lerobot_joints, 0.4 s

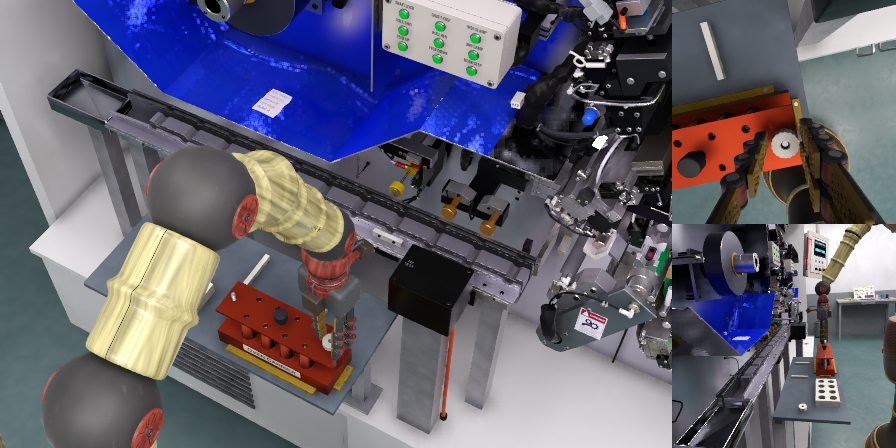R joints -20 12 41 96 0 31 -167, 504 169 119, 0 0 -100, 11 -99 0, 34. Torso joints 260. Base. Camera -29 -457 1428, 42 47 -78, 73 -68 -2
{"j1.pos": -19.6, "j2.pos": 12.0, "j3.pos": 40.8, "j4.pos": 96.0, "j5.pos": -0.1, "j6.pos": 31.1, "j7.pos": -167.0, "grip.pos": 26, "t1.pos": 259.5, "forward.pos": 0.0, "left.pos": 0.0, "turn_left.pos": 0.0}

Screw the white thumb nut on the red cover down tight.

{"j1.pos": -19.5, "j2.pos": 12.2, "j3.pos": 40.8, "j4.pos": 95.9, "j5.pos": 0.6, "j6.pos": 31.3, "j7.pos": -167.6, "grip.pos": 0, "t1.pos": 259.5, "forward.pos": 0.0, "left.pos": 0.1, "turn_left.pos": 0.0}
